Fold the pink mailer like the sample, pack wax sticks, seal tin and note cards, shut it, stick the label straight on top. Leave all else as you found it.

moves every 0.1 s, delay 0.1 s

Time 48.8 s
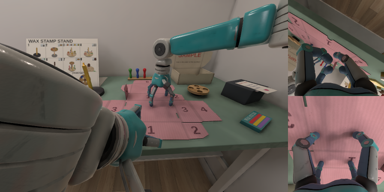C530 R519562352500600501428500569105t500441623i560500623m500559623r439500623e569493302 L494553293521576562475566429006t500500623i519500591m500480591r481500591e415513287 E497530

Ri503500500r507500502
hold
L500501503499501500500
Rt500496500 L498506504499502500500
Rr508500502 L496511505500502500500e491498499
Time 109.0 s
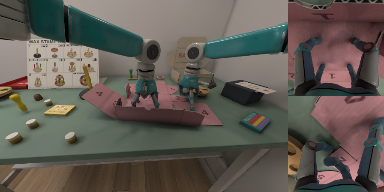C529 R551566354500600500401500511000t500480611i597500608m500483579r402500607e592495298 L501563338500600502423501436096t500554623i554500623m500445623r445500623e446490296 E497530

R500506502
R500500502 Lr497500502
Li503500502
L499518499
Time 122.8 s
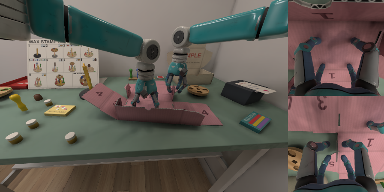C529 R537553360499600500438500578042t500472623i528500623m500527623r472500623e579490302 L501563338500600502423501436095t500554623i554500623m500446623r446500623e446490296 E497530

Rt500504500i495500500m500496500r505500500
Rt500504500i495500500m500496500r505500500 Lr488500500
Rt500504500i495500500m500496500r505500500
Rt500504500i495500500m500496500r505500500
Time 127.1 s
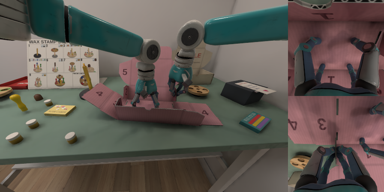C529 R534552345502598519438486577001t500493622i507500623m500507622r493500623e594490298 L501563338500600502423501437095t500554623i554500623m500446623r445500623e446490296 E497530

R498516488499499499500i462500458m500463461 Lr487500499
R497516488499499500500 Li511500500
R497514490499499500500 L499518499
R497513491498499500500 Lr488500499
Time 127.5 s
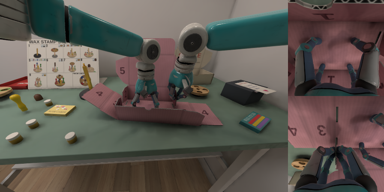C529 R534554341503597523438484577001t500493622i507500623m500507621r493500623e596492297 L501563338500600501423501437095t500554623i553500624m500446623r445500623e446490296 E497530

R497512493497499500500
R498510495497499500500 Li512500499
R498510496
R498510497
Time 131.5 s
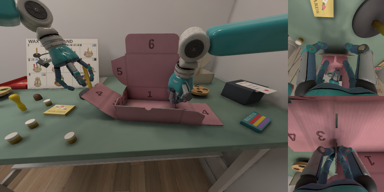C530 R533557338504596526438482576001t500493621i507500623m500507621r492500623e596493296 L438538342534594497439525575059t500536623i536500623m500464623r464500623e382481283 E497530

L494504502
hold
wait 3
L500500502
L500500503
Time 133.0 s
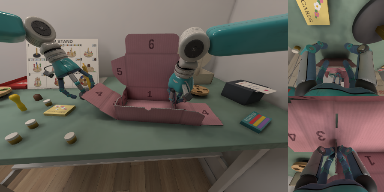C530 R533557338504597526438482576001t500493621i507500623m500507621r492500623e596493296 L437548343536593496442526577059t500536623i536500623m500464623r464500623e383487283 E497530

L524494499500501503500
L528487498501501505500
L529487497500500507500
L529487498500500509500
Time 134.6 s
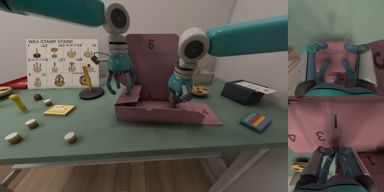C530 R533557338504596526438482576001t500493621i507500623m500507621r492500623e596494296 L479544340499600500438499578058t500536623i536500623m500466623r466500622e421479298 E497530

L504522506r494500501
L502524505m500497501r496500501
L500525504r501500500
L498522503r503500500
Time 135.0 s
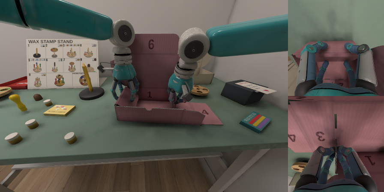C530 R533557338504596526438482576001t500493621i507500623m500507621r492500623e596494296 L481553342499600500438500578062t500537623i536500623m500461623r460500623e426484298 E497530

L498518503m500501500
L498511502m500502500
Lm500503499r502500500
Lr502500500
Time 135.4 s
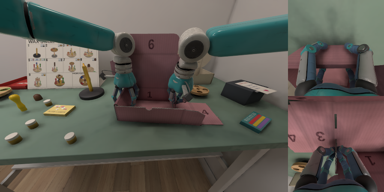C530 R533557338504596526438482576001t500493621i507500623m500507621r492500623e596494296 L481559343499600500438500578063t500537623i536500623m500461624r462500623e427489297 E497530

Lm500504499r502500500
Lt500496500i496500500m500501500r501500500
Lt500495500i495500500
L499500501t500498500i495500500
L498500501t500501500i495500500
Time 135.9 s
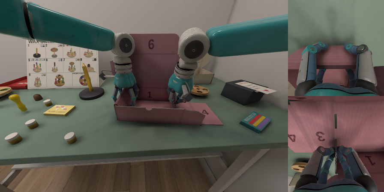C530 R533557338504596526438482576001t500493621i507500623m500507621r492500623e596494296 L481559343499600500438500578060t500534623i533500623m500461623r463500623e427489297 E497530

Li498500500
Lt500486496i482500494m500520495r520500495
L498499501t500473489i466500482m500538484r537500484
Lt500466482i457500470m500546473r545500472
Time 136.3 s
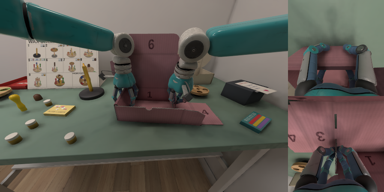C530 R533557338504596526438482576001t500493621i507500623m500507621r492500623e596494296 L480559343499600500438499578046t500529622i527500622m500469622r471500622e427489297 E497530

L501499501500500499500t500475485i464500473m500530481r530500480
L502499501t500480487i467500475m501519489r520501488
R499509498 Lt500479488i467500476m500521487r522500487
L503497500m500522486r522500486
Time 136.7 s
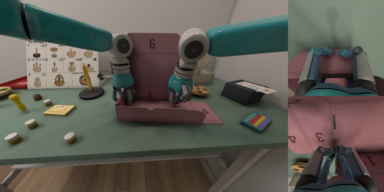C530 R533557339503597525438482576000t500493621i507500623m500507621r492500623e596494296 L478559343499600500438500578014t500515617i515500618m500488615r489500614e426489297 E497530

R499509497 Lm500523484r523500484
Li468500474r523500482
R499510497
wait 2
L503498500
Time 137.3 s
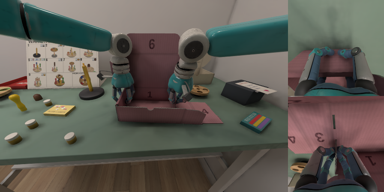C530 R533557339503597525438482576000t500493621i507500623m500507621r492500623e596494296 L478559343499600500438500578013t500515619i515500619m500489616r490500616e426489297 E497530

L503499500
L503501500
L504503499
L504506499
hold
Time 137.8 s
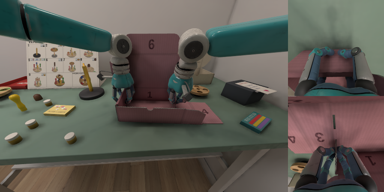C530 R533557339503597525438482576000t500493621i507500623m500507621r492500623e596494296 L478559343499600500438500578013t500515619i515500619m500489616r490500616e426489297 E497530

hold
Rt500518487i471500476m500472478r531500475 L503507499
Rt500505497i492500496m500492496r509500496
Rt500499500i501500500m500501500r499500500
Rt500498500i502500500m500502500r498500500 L503506500
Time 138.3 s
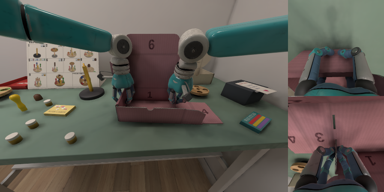C530 R533557339503597526438482576001t500493621i507500623m500507621r492500623e596494296 L478560343499600500438499578013t500515619i515500619m500489616r490500616e426489297 E497530

Rt500497500i503500500m500504500r497500500
Rt500495500i507500500m500505500r494500499
Rt500483501i517500500m500516501r484500499 L503505499
Rt500474500i527500498m500523501r474500498
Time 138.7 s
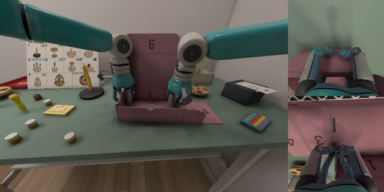C530 R533560338503597524437484576011t500488622i513500623m500512622r487500623e596495296 L479559343499600500438500578013t500515619i515500619m500489616r490500616e426489297 E497530

Rt500479501i523500500m500522501r478500500
Ri514500500r487500500
Ri505500501r495500501
hold
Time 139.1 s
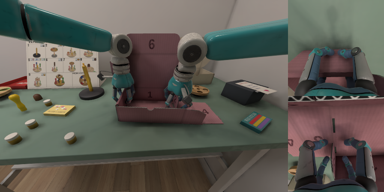C530 R533560338503597523437484576055t500465623i535500623m500534623r465500623e596495296 L479559343499600500438500578013t500515619i515500619m500489616r490500616e426489297 E497530

hold
hold
hold
hold
hold
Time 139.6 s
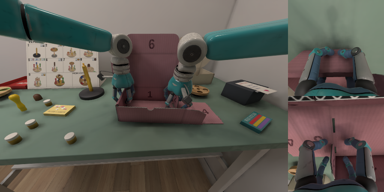C530 R533560338503597523437484576059t500464623i536500623m500536623r463500623e596495296 L479559343499600500438500578013t500515619i515500619m500489616r490500616e426489297 E497530

hold
R500499499
hold
R500499499
hold
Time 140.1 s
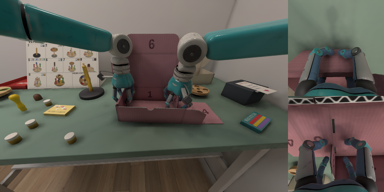C530 R533560338503597523437484576059t500464623i536500623m500536623r463500623e596495296 L479559343499600500438500578013t500515619i515500619m500489616r490500616e426489297 E497530

hold
R500498500
R500492501
R500484502501501500500
R500476502
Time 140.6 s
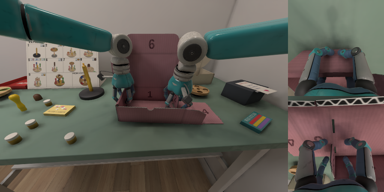C530 R533559337503597523437484576059t500464623i536500623m500536623r463500623e596494296 L479559343499600500438500578013t500515619i515500619m500489616r490500616e426489297 E497530

R499471501501499501500
R493472495500494501500
R486476489499490500500
R480481483497486500500
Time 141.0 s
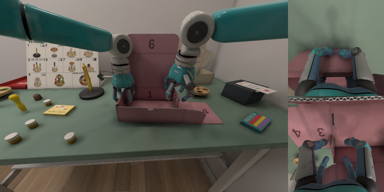C530 R531548337502597525435482574059t500464623i536500623m500536623r463500623e597489297 L479559343499600500438500578013t500515619i515500619m500489616r490500616e426489297 E497530

R476483480497483500500
R476484478497482500500
R476484478497481500500
R471489478497482500500
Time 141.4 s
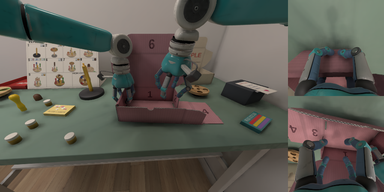C530 R522541330497598521421485560059t500464623i536500623m500536623r463500623e593486299 L479559343499600500438500578013t500515619i515500619m500489616r490500616e426489297 E497530

R466493479499483500500
R459498481501483500500
R455502482503483501500e463500506
R453504482504484501500
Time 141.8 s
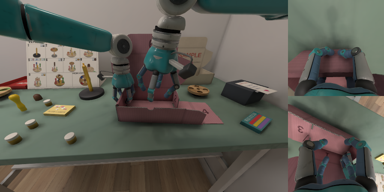C530 R506537320492598517407486534059t500464623i536500623m500536623r463500623e582485302 L479559343499600500438500578013t500515619i515500619m500489616r490500616e426489297 E497530

R454505483504485501500
R458506490502489500500
R463506497501493500500
R473505502
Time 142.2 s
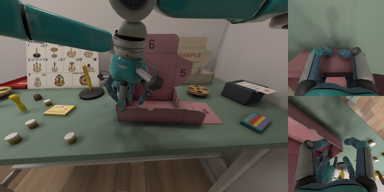C530 R486540314487597520402485513059t500464623i536500623m500536623r463500623e565486303 L479559343499600500438500578013t500515619i515500619m500489616r490500616e426489297 E497530

R483504503
R491502502
R497500501
hold
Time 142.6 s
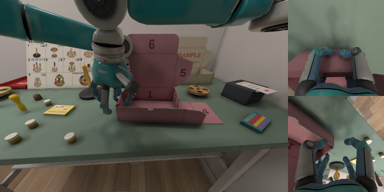C530 R477542315487597520402485510059t500464623i536500623m500536623r463500623e556487302 L479559343499600500438500578013t500515619i515500619m500489616r490500616e426489297 E497530

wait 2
Lt500482487i470500476m500521485r521500484
Lt500487492i476500484m500514491r514500491
Lt500490495i480500488m500510495r510500494
Lt500492496i484500491m500506497r506500496
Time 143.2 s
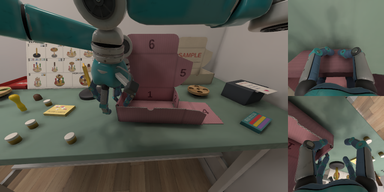C530 R477542315487597520402485510059t500464623i536500623m500536623r463500623e556487302 L479559343499600500438500578013t500515619i515500619m500489616r490500616e426489297 E497530

Lt500494497i486500493m500504499r504500498
Lt500495498i488500494m500502500r502500499
Lt500496498i490500495m500500501r500500501
R501501500500499500500 Lt500497499i491500496
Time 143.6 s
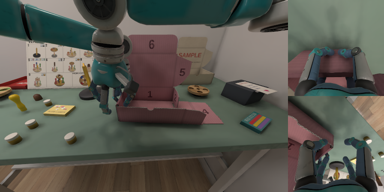C530 R477542315487597520402485510059t500464623i536500623m500536623r463500623e556487302 L479560343499600500438500578014t500516619i515500619m500488617r489500616e426489297 E497530

R502503499500498500500 Lt500498499i492500496
R503506498500498500500 Li494500498
R504507498500498500500 Lt500499500
R504506499500498500500
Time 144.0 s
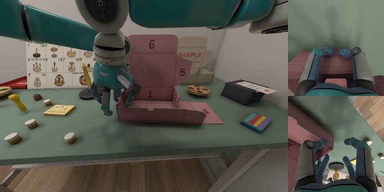C530 R478543315486597520402485508059t500464623i536500623m500536623r463500623e557488302 L479560343499600500438500578015t500515619i514500619m500487617r488500617e426489297 E497530

R503504499501498500500 Li495500498m499500500r501500500
R501502499
hold
Lm499501499
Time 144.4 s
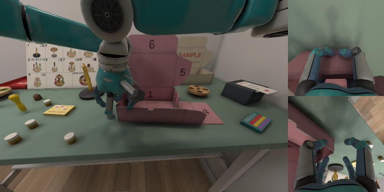C530 R479546314486597520401485505059t500464623i536500623m500536623r463500623e558489302 L479560343499600500438500578015t500516619i514500619m500487618r488500618e426489297 E497530

Li496499499m499501499r501499499
Lt500499500i496499499m499501500r501499499
R501502500 Li496499499m499501500r501499499
R501505500 Li496499499m499501500r501499500
R500506499 Li496499499m499501500r501499500
R500506499 Li496499499m498501500r501499500
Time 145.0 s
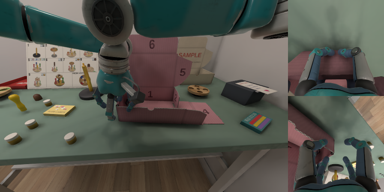C530 R479547314486597520401485505059t500464623i536500623m500536623r464500623e558490302 L479560343499600500438500578016t500516620i514500619m500487617r488500617e426490297 E497530

R500509499 Li497499499m498501500r501499499
R500510499 Li497499499m498501499r502499499
R500511498 Li497499499m498501499r502499499
R500512499 Li497499499m498501499r502499499
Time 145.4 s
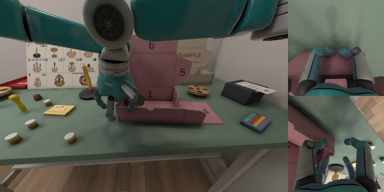C530 R479548315486596522401484505059t500464623i536500623m500536623r463500621e558490302 L479560343499600500438499578016t500516620i514500619m500487617r487500617e426490297 E497530

Rr501500503 Li497499499m498501499r502499499
Li497499499m498501499r502499498
Rr501500504 Li497498500m497501500r502499499
Li498498500m497501500r502498499
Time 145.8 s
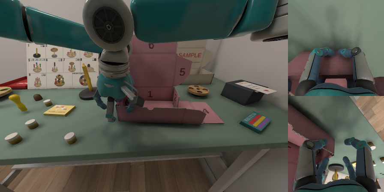C530 R478548315485596523401484505059t500464623i536500623m500536623r463500621e558490302 L478561343499600500438499578016t500516620i514500619m500487617r488500617e426490297 E497530

Rr500500504 Li498498499m497501499r502498499
Rr500500504 Li497498499m497501499r502498499
Rr500500504 Li497498499m497501499r502498498
Rr500500504 Li498498500m497501500r503498499
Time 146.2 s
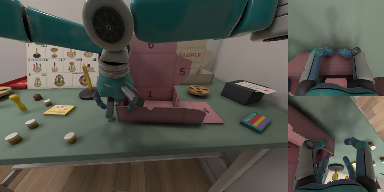C530 R478548315485596523401484505059t500464623i536500623m500536623r463500622e558490302 L478561343499600500438499578016t500516620i514500619m500487617r487500617e426490297 E497530

Rr500500504 Li498498500m497501500r503498499
R501511499r500500504 Li498498500m497502500r503498499
Lt499495499i493498498m497506498r507498497
Li493498498m497506498r507498497
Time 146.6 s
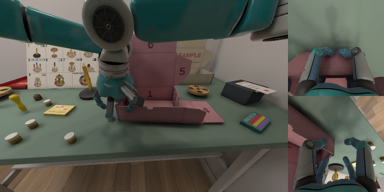C530 R478548315485596524401484505059t500464623i536500623m500536623r464500623e558490302 L478561343499600500438499578016t500516620i514500620m500487617r488500617e426490297 E497530

R501511499 Li493498498m497505498r507498497
R501508499 Li494498498m497506497r506498497
R501504499 Li494498498m497506497r507498497
R501497500 Li494498498m497506497r507498497
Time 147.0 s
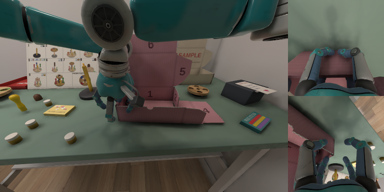C530 R479548314486596523401484505059t500464623i536500623m500536623r463500624e558490302 L479561343499600500438499578015t500515621i514500621m500487618r488500618e426490297 E497530

R500490500 Lt499496498i494498498m497506497r507498496
R500487500r500500501 Lt499496498i494498498m497506497r507498496
R500488500r500500498 Li494498498m497506497r507498496
R501493499r500500497 Li494498498m496506497r507498496
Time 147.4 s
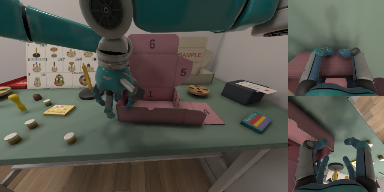C530 R479544314486597520401485505059t500464623i536500623m500536623r463500626e558488302 L479560343500600500438500578014t500515620i514500621m500487618r489500618e426490297 E497530

Lt499496499i494498498m496506497r507498496
Lt499496499i494498498m496506497r507498496
Lt499496499i494498498m496506497r507498496
Lt499494497i490498496m496509495r510498494
Lt499484490i477498485m496520485r521498484
Lt499476483i468498474m497529474r530498473
Lt499477483i467498473m497530473r530498472
Lt499478484i467498473m497530473r530498472
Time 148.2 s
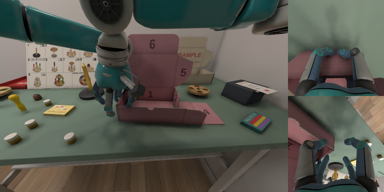C530 R479543314486597520401485505059t500464623i536500623m500536623r463500623e558488302 L479561343499600500438500578013t500514620i513500621m500488618r489500618e426490297 E497530

Lt500477482i465500468m500528477r528500476
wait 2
R508497499499500501500 L496500498
R518496499497500501500 L490500496500499500500
R531494499496501501500 L483500495500498500500
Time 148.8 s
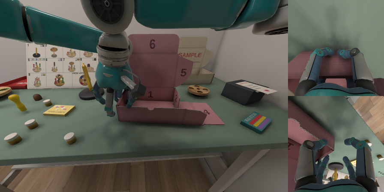C530 R480543314485597519401484505059t500464623i536500623m500536623r463500623e560488302 L479561343500600500438500578012t500513620i513500621m500488618r489500618e425490297 E497530

R541493499495501501500 L478499494500497500500
R546492499494502501500 L475499493500497500500
R547492499493502501500 L475499492501497501500
R547492498493501501500 L475498493501497501500
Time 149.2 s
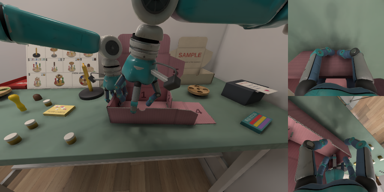C530 R496540313484598512402483509059t500464623i536500623m500536623r463500623e577488302 L470561341500600499435501576012t500513620i513500621m500488618r489500618e416489296 E497530

R546493498494501500500 L475498493500497500500
R537494499495501500500 L476498493500497500500
R526495499496501500500e525494492 L476498493500497500500
R513496499 L480497495500498500500
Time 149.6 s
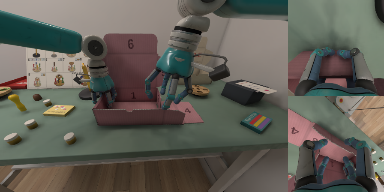C530 R515538313483598504402482512059t500464623i536500623m500536623r463500623e596487297 L459560338500600500431500573012t500513620i513500621m500488618r489500618e405489293 E497530

L486498496500498500500
R500499499 L493498497
hold
hold
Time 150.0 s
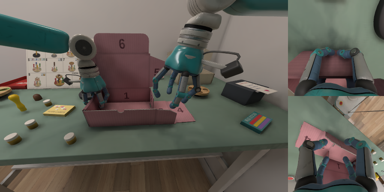C530 R519537312483598502402482513059t500464623i536500623m500536623r463500623e599485296 L452560336500600500429500571012t500513620i513500621m500488618r489500618e399488291 E497530

L500499500
hold
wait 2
L500498498
R500498498 L500497497
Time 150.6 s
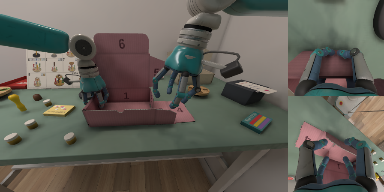C530 R519537312483598502402483513059t500464623i536500623m500536623r463500623e599485296 L452560336500600499429500571012t500513620i513500621m500488618r489500618e399488291 E497530

hold
hold
hold
L500500499
L500503499
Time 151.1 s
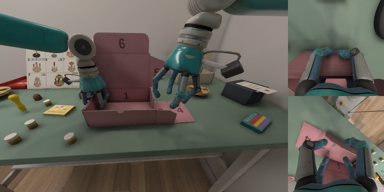C530 R519537312483598502402483513059t500464623i536500623m500536623r463500623e599485296 L452560336500600499429500570012t500513619i513500621m500488618r489500618e399488291 E497530

L500505499
L500505499
L500506499
hold
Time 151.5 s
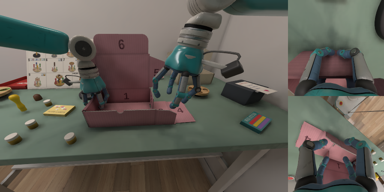C530 R519537312483598502402483513059t500464623i536500623m500536623r463500623e599485297 L452561336500600500429500571012t500513620i513500621m500488618r489500618e399488291 E497530

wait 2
Rt500502501m500499501r501500500
Rt500514503i498500503m500500504r502500503
Rt500532501i489500506m500489506r512500506
Rt500547492i483500507m500484506r517500507
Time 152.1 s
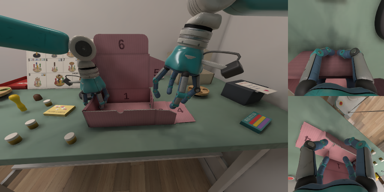C530 R519537312483598502402483513056t500467624i536500624m500537624r464500624e599485297 L452561336500600500429500571012t500513620i513500620m500488618r489500618e399489291 E497530

Rt500546484i488500505m500484504r512500505
Ri488500501r512500501
Rm500494500
Rt500503498i496500499r504500499
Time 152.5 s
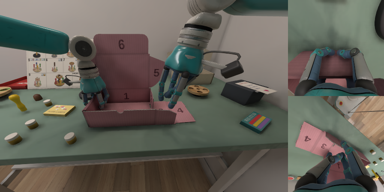C530 R519537312483598502402483513000t500518614i524500631m500524631r476500632e599485297 L452561336500600500429500571012t500513620i513500620m500488618r489500618e399489291 E497530

Rt500498501i491500493m500485492r510500493
Rt500493505i495500481m500490480r505500481
Rt500486507i500500467m500496466r500500468
Rt500486507i507500470m500499467r492500468
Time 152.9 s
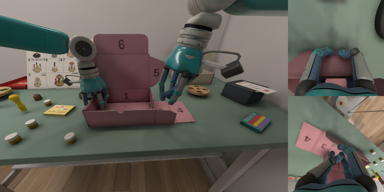C530 R519537312483598502402483513000t500517615i511500624m500520627r489500624e599485297 L452561336500600500429500571012t500513620i513500620m500488618r489500618e399489291 E497530

Rt500484508m500495473
Rt500492503m500500486
Rt500495502i504500498m500502495r497500497
Rt500498501i502500497m500501497
